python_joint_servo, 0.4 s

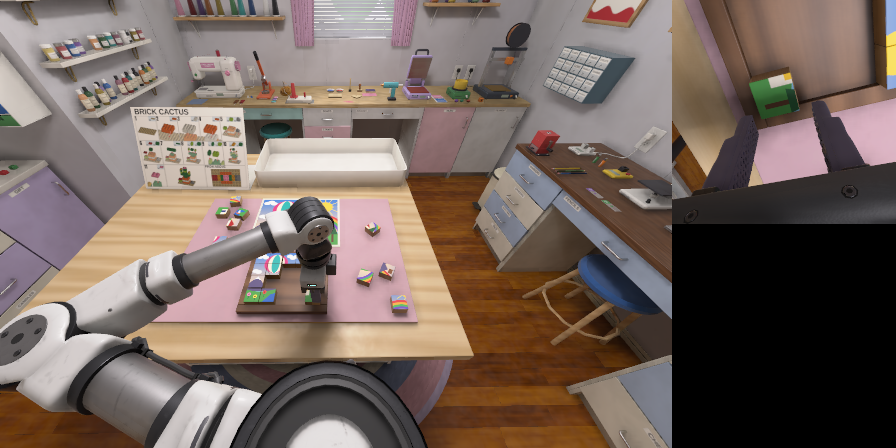R joints -74 89 83 142 85 95 28, 542 20 69, 0 0 -100, 100 -10 0, 46. Torso joints 638. Base. Camera 251 -5 572, 70 -5 -71, -7 -100 0
arm.servo_j([-1.294, 1.551, 1.446, 2.472, 1.491, 1.666, 0.487])
arm.gripper.move(0.046)
torso.move(0.638)
base.move(0.000, 0.000, 0.000)

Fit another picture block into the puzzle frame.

arm.servo_j([-0.975, 1.582, 1.449, 2.358, 1.480, 1.644, 0.473])
